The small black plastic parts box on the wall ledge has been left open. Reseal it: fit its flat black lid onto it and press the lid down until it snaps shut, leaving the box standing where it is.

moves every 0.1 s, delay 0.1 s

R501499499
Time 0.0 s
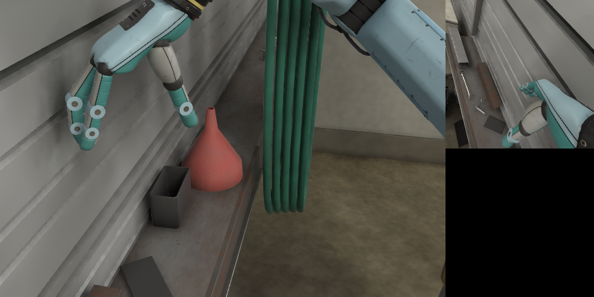C529 R476559363500600500408500460096t515488623i521606624m504606625r487607622l472604602e558543444

hold
Ri501500500r500489501l500498501
Ri502500500m501500500r500458494l502476507
Ri502500500m502500500r502437467l506446496
Rm502500500r503451448l507440468
Rl505463455
Rl501490466
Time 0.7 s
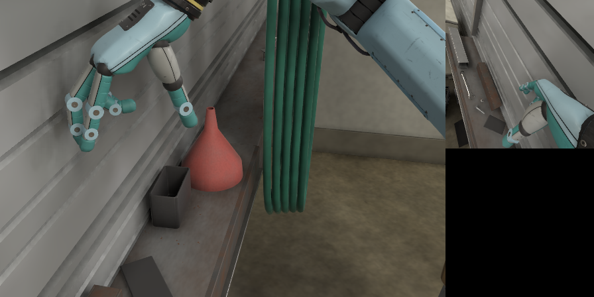C529 R476559363500600500408500460096t515488623i523605624m505606625r489549601l476561605e558543444

Rl500500486
Rr500500495l500501494
R501500499
R501504496501498500500e502495499
R500512492501496499500e505488497
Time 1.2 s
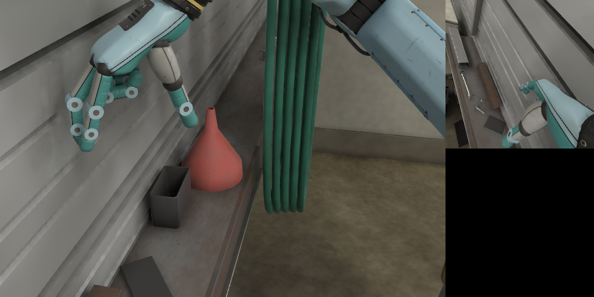C529 R476560363500600500408500460096t515488623i523606624m506606625r490540567l478539560e558543444

R499522487502494499500e508479494
R499533485502492498500e511472491
R500542486502491497500e515465488
R501550491501491496500e518460484
R503555499499493497500e521457481
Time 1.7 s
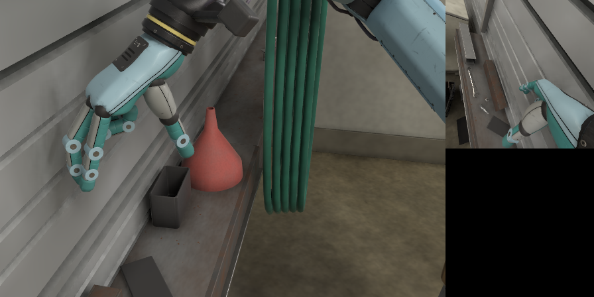C529 R476570358503600503412504452096t515488623i523606624m506606625r490540566l479539560e562533441

R504558508498496498500e523455478
R506556519497500499500e524455476
R507551528497503500500e523457473
R508543536498506502500e522460473
R508534539499508504500e520465474
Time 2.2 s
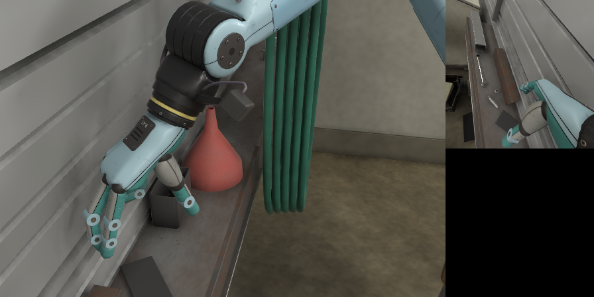C529 R477595362507600501415506447096t515488623i523606624m506606625r490540566l479539560e570515431

R509526539500508505500e517470476
R508518534500508505500e513477480
R506511526501506504500e509483484
R504505515e505490490
hold
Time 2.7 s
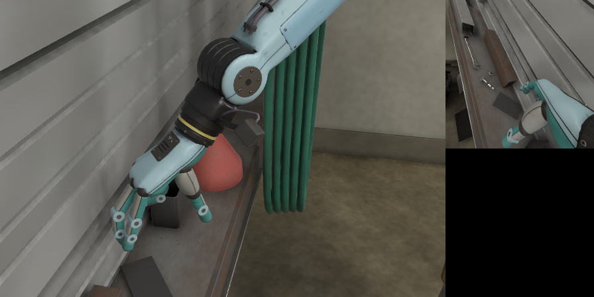C529 R480606377501600500410501457096t515488623i523606624m506606625r490540566l479539560e577503422

R501499502500501500500
hold
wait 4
R502498499
hold
R502498499
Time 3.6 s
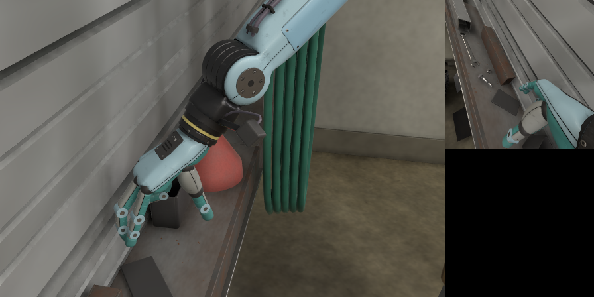C529 R480607379500600500409500458096t515488623i523606624m506606625r490540566l479539560e578502421

R501498499
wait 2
R497507499500499500500t500503501i500494501m500497500
R493518499500498500500t500506501i500490501m500493500
R492531499500497500500t500509501i500489501m500491500
R495539499t500510500i501490500m500490500
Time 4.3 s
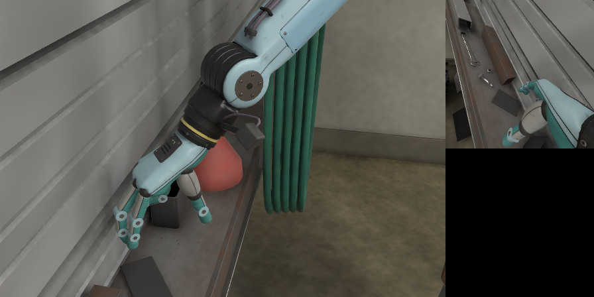C529 R479608379500600500409500458096t515489623i523601625m506604625r490540566l479539560e576502421

R498537499t500510500i501490500m500490500
R500529499i500496500m500489500
R501520499t500506500i500497500m500495500
R501514500t500502500i499500500m501500500
R501511500t500509500i500495500m500498500r500500499l500500499
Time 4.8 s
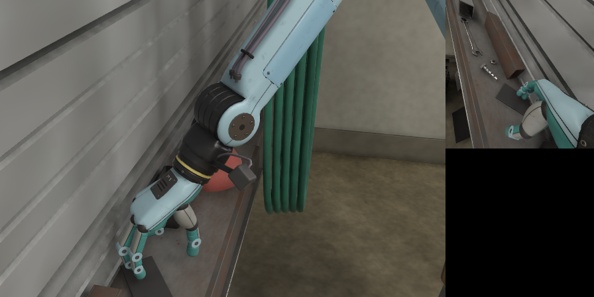C529 R477623379501600500410500456068t515504624i524587626m506588625r490540566l479539560e563503417

R501508500t500501500i500499500m500498500r500501500
R502505499t500505500i500498500m500497500
R504503499t500498500i500501500m500499500
R508503499t500499500i500502500l501500501
R511502498r500499500
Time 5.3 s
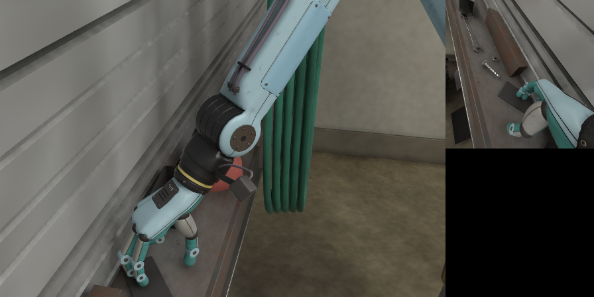C529 R477627379500600500410499456061t515510624i523585626m506587625r490541566l478539559e559503414

R513502497
R514502496501499499500m500498501
R514502497
R514502497i501498500m501497501
R514502497
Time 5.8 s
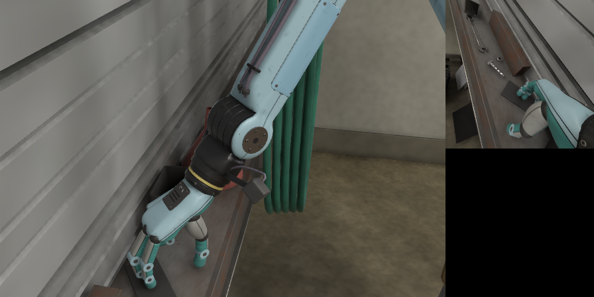C529 R481627378499600500410499456064t515508624i523587625m506587625r490540566l479539560e560499410

R513502497
R511502497
R508501498m500496501
R505498498i499500500
R503493499
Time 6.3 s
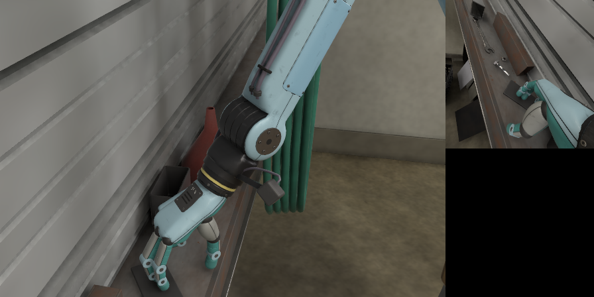C529 R486627377499600500411499455063t515508624i524586625m506586625r490540566l479539560e562497407

R501487500
R498482500m500501499
R488476502m500502499
R478472504
R475475505m500502500
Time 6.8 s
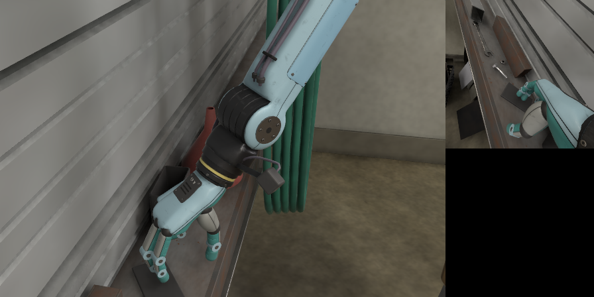C529 R485621377500600500411500455062t515508624i523586625m506584625r490540566l479539560e568498413

R479483504m500501500e505520525
R487491502e500513515
R493496501e499508508
Re499502502
hold
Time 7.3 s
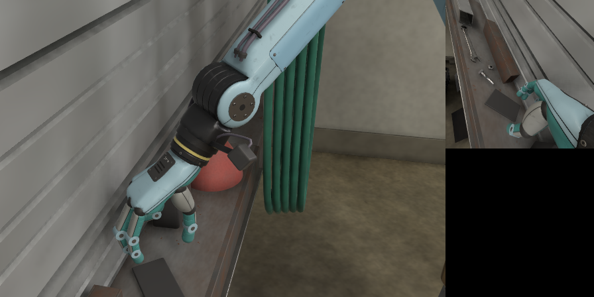C529 R477615378500600500411500455063t515508624i523586625m506586625r490540566l479539560e570506423

hold
R499501492
R497505485
R496516482
R497526487500499500500
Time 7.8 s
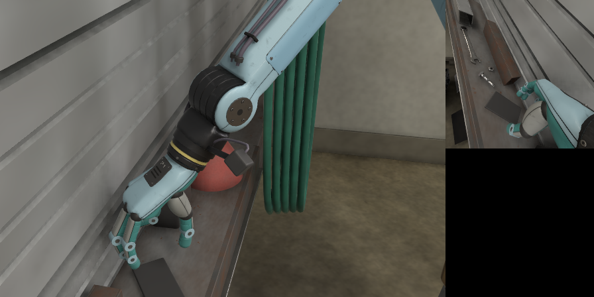C529 R476616376500600500411500455063t515508624i523586625m506586625r490540566l479539560e568504420

R499528492
R500524497
R501517499
R501511500
R501507500
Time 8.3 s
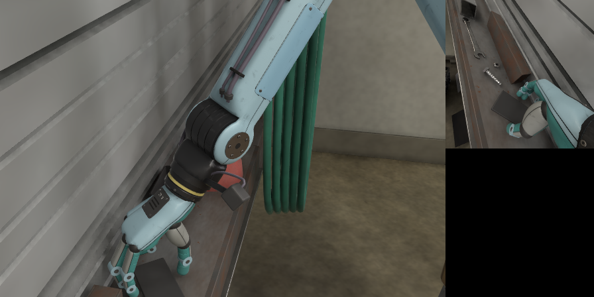C529 R475627373500600500411500454063t515508624i523586625m506586625r490540566l479539560e555501409

R501504500
hold
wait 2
R501501500t500502500i500498500m500498500
Rt500505500i500495500m500495500
hold
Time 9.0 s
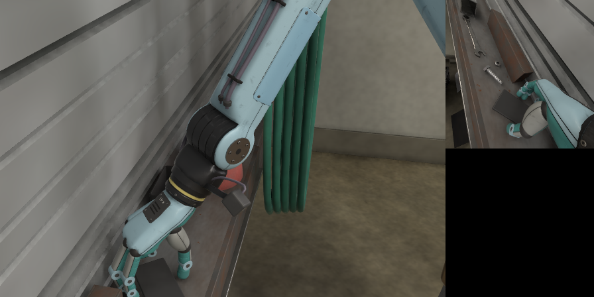C529 R475628373500600500411500454063t515508624i523586625m506586625r490540566l479539560e553500406

Rt500505500i500495500m500495500
Rt500505500i500495500m500495500
Ri500495500
Rt500505500i500495500m500496500
Ri500495500m500499500
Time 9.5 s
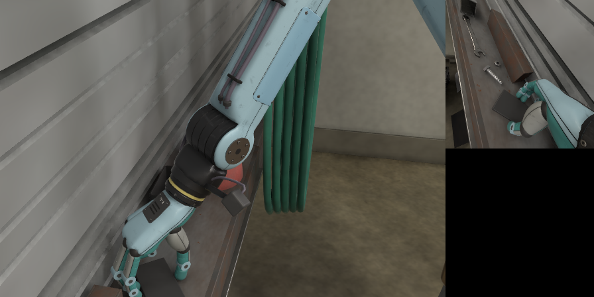C529 R475628373500600500411500454052t515512624i524581625m506578625r490540566l479539560e553501406

Rt500499500i500495500m500501500
Ri500495500
R501500500i500495500
R502498500i500495500
R502495500i500495500
R501492500t500506500i500499500m500498500r500500499l500500499
R501488500t501508500r500500497l500500497
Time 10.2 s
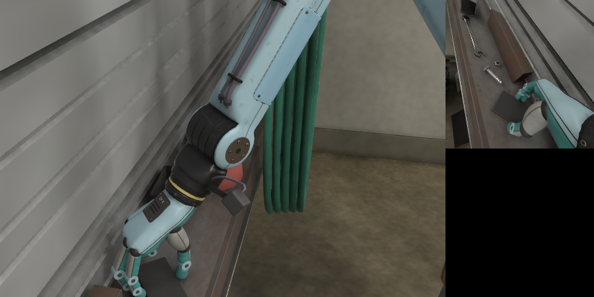C529 R475628373500600500411500454052t515510624i524576626m506579625r490540566l479539560e553501407

R501484501t501508500i500499500m500498500
R501477503i499496500m500498500r500500497l500500497
R501470507i499495499r500500497
R503463513500502501500i499494499m500497499r500501498l500501498
R505459521499505503500r500501498
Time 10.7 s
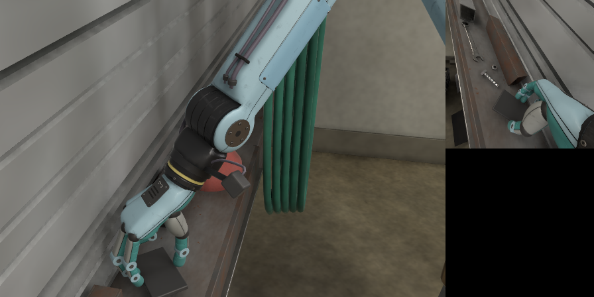C529 R475621374500600500411500454049t515514625i524577626m506577625r490540562l479539556e562503415

R506460528499510506500
R507464535498514508500
R508470540498517509500
R509476545498518510500t500505499i500498500m500498500r499501499l500500499
R509482547499519510500m500497500
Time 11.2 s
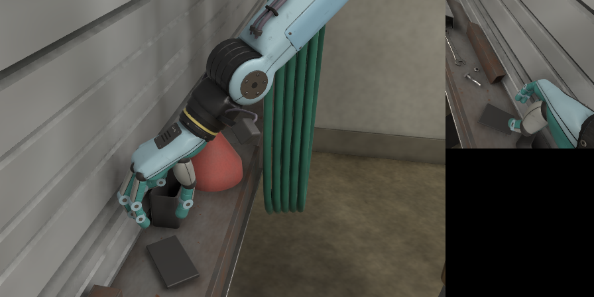C529 R476606385493600499406493466041t516518624i523573625m506575624r491541560l479540555e580498417

R509487549499519510500t499502500i501499500m500499501r500499506l500499505e506471456
R509492549499519510500t499503500i500496500m500497501e495474455
R509494550499519510500m500496501e488480460
R509496547499518510500t500504500i500496500m500495500e485486468
R508498542499515509500i500496500m500495500e485492478
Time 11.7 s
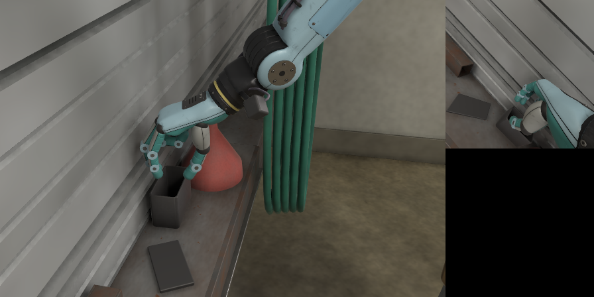C529 R480600407477597501403477496032t515523624i523568625m506571625r490540566l478539559e583487400

R507500532500512507500t500503500i500496500m500495500
R505500523500509504500t500503500i500496500m500495500
R504500514500506503500t500503500i500496500m500495500
Rt500503500i500496500m500495500
R501500503t500503500i500496500m500495500
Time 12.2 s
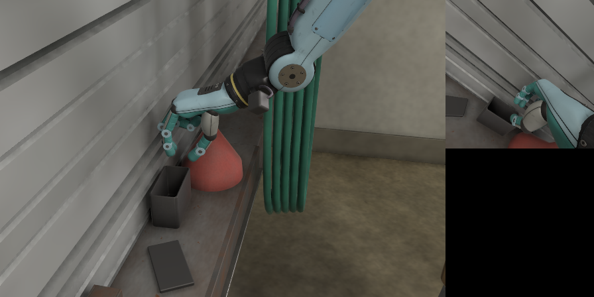C529 R482600421469595504406469513021t515527624i523563625m506564625r490540566l478539560e579485395

Rt500504500i500496500m500495500
Rt500504500i500496500m500495500
Rt500504500i500495500m500495500
Rt500504500i500495500m500495500
Rt500504500i500495500m500495500
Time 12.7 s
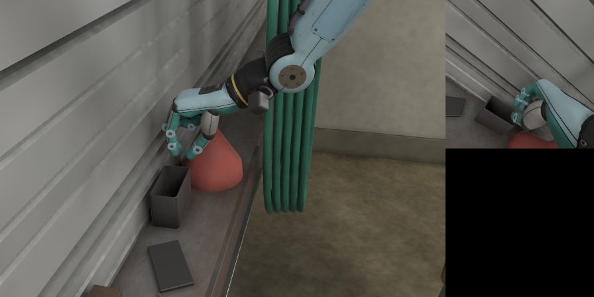C529 R482600422468595505407467514008t515533624i524556625m506555626r490540566l478539560e578486395

Rt500504500i500496500
R501498498t500501500i500505500m500506500
R501498492501497498500t500496500i500510500m500511500e498497494
R501498484501494496500t500492500i500515501m500513500e497496490
R500500473501489492500t500489500i500512500m500512500e499496491
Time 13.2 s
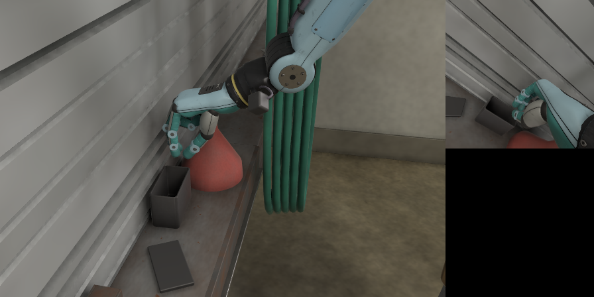C529 R482600422468595505406468514003t515537624i524554625m506554625r490540566l478539560e578485395

R499502465501486490500t500489500i500511500m500511500e499497493
R498505460501484489500t500489500i500510499m500511500e497499496
R498508460501483489500t500489500i500511500m500511500e494502500
R497512461501483488500t500488500i500511500m500511500e488503501
R496515462501483488500t500489500i500511500m500511500e483505501
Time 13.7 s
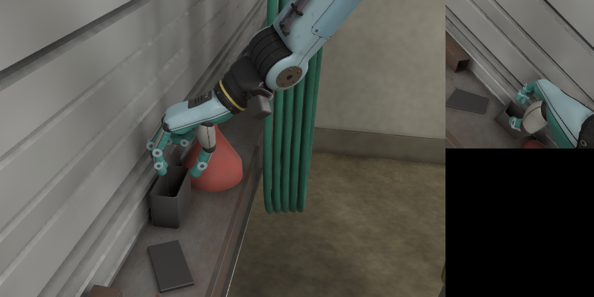C529 R481601409479598502402479496037t515521624i524573625m506573625r490540566l478539560e577484392

R496519464501483488500t500492500i500507500
R496522467501484489500
R497521474500488491500
R498519481500492494500
R500514489
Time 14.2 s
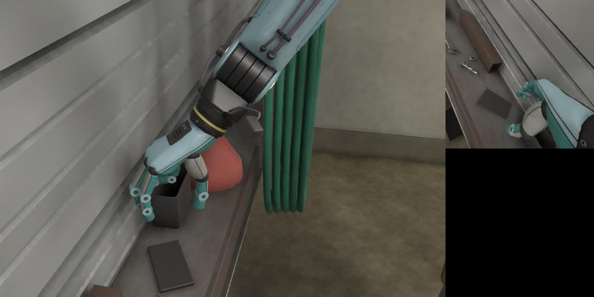C529 R480610392498600500405498470063t515508624i524586626m506586625r490540566l478539560e567487392

R501509494
R501505497
hold
R501501499
hold
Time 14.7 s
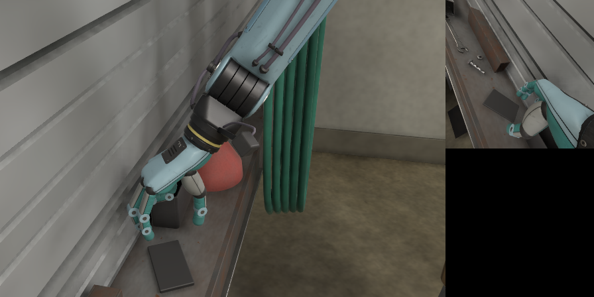C529 R480615389500600500406500467063t515508624i524586626m506586625r490540566l478539560e564489394

hold
hold
R499500492
R498503485
R498509484e499510521
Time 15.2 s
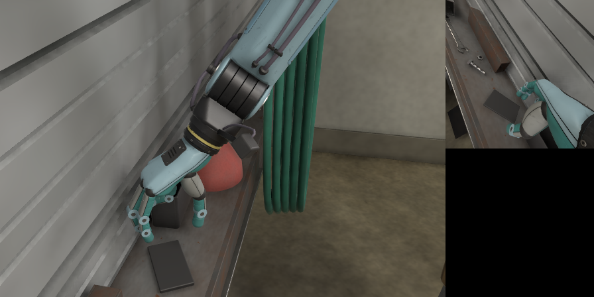C529 R480615388500600500406500467063t515508624i524586626m506586625r490540566l478539560e564489395

R498514489e501518537
R500517493e499521538
R500518494e489512514
R501518495e479504491
R500518498e475500480
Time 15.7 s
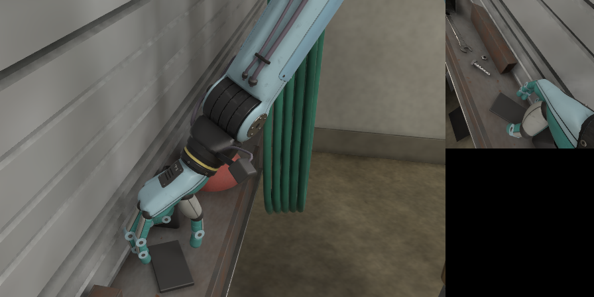C529 R479622384501600500406500467063t515508624i524586626m506586625r490540566l478539560e562495405

R500515500
R501511501
R501507500
R501504500
hold
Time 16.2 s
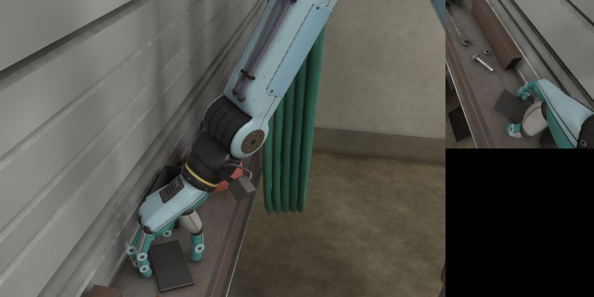C529 R479628384500600500406500467063t515508624i524586626m506586625r490540566l478539560e554496399

R501501500
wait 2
Rt500505500i500498500m500497500
Rt500506500i500496500m500495500
Rt500506500
Rt500505500i500495500m500495500
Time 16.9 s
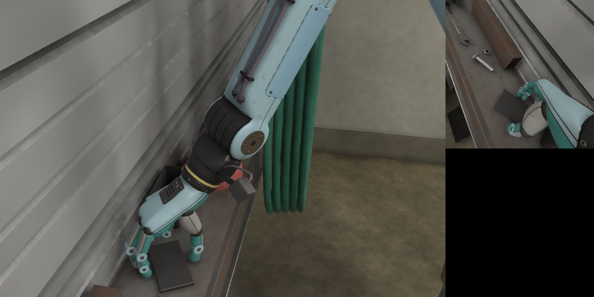C529 R478628384500600500406500467061t515509624i524585626m506585625r490540566l478539560e553496399

Rt500505500m500495500
Ri500495500m500495500
Rt500504500i500495500m500495500
Rt500499500i500495500m500501500
Ri500495500
Ri500495500
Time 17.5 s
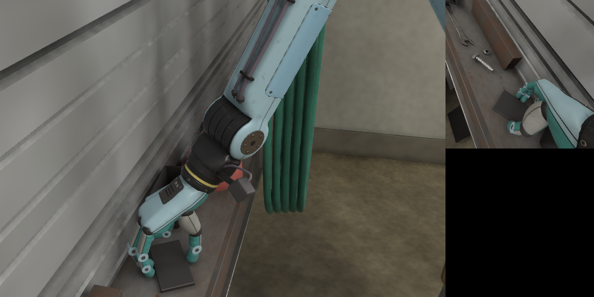C529 R478628384500600500406500467052t515513624i524580626m506579625r490540566l478539560e554496399

Ri500495500
Ri500495500
R502501500i500494500
Rt500504500i499498500m500499500
Rt500506500i499497500m500498500r500501498l501500498
Ri499497499r500500497
Rt500506500m500498500r500500497l501500497
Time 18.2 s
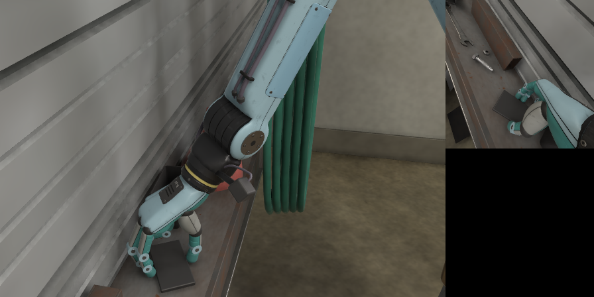C529 R478628383500600500406499467051t515513624i524579626m506579625r490540566l479539559e554496399

Rr500500497
Ri500496500l500500498
hold
Rm500497500r500501498l500501498
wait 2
R501499500
R501497500
R501494500
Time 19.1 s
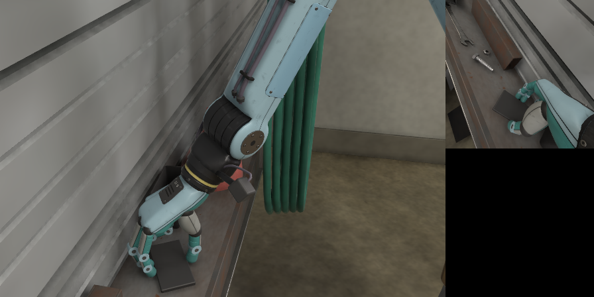C529 R478628383500600500406500467049t515514625i524578626m506578625r491541560l479540554e554496399

R501491500
R501486500
R501482500
R502481501e532510540
R501480503e540523558
